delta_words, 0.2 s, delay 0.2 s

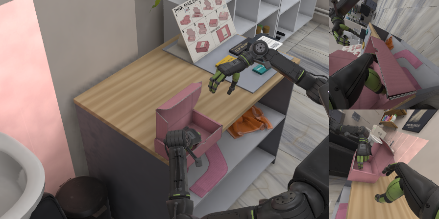R 214 1040 1298, -36 90 -26, -83 -43 -35, 72, tips 15 4 124, 24 90 125, 6 90 125, -10 40 66, -21 39 59. L 68 1159 1090, -24 91 33, -73 6 -68, 81, tips 7 0 123, 21 -96 125, 6 -96 125, -9 -41 65, -21 -39 59. Base. Camera 1175, -1 66 75, 100 1 0

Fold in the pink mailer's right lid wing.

R left 24 down 15 away 22 tipnear 13 cw 9 tipright 5 open 1t500500500m500501500r500500500l500500500 L left 1 down 18 near 2 tipnear 2 open 1t508501501i503500500m500500500r500500500l500500500 B500500500
